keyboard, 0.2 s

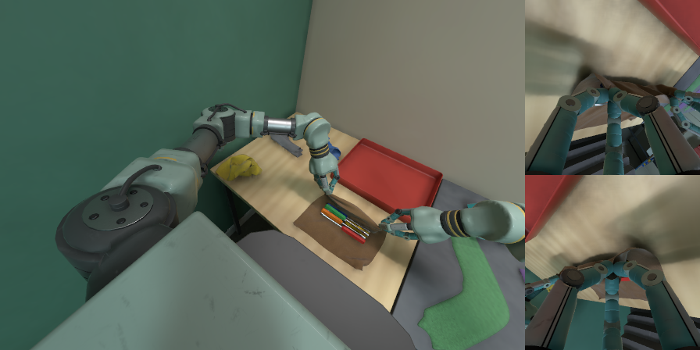R 388 526 228, -36 87 35, -34 23 -91, 3, tips 0 -7 148, 6 6 147, -11 6 145. L 241 525 365, 37 87 -33, 92 -30 25, 0, tips 0 2 147, 5 -9 147, -10 -3 144. Base. Camera 591, 0 77 64, 100 0 0

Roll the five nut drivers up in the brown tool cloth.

R> a3 r1 s3 i3 q6 l2 x3 L> a3 r1 s2 i2 e6 l3
